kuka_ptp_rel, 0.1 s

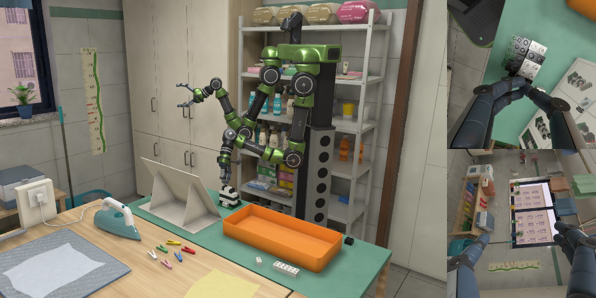R joints 14 17 139 0 -106 0, 609 -355 514, 97 -25 0, 0 0 100, 106, tips 0 -63 146, 12 61 147, -12 61 147. L joints -24 -1 114 -39 -100 -113, 450 129 130, -1 -1 -100, 58 81 -1, 0, tips 0 5 143, 12 -3 142, -12 -2 141. Torso joints 672. Base. Camera 895 1832 840, -24 -93 -29, -97 25 0

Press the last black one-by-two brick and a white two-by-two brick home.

R: GRIP(106.3)
L: PTP_REL {A1 -0.03, A2 -0.12, A3 -0.37, A4 0.05, A5 0.36, A6 0.33}
